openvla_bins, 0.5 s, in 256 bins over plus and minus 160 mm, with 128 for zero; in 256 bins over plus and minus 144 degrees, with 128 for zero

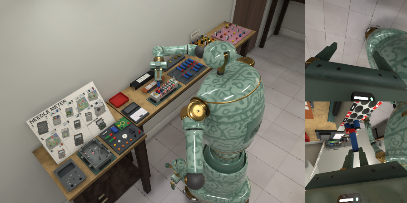R 37 -148 1598, -4 95 -31, 99 0 -12, 17. L 172 519 1557, 7 70 71, 70 -54 46, 110. Base. Camera 1983, -7 -70 -71

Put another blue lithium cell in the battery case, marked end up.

130 142 142 128 127 128 26 128 128 128 128 128 128 255 128 128 128
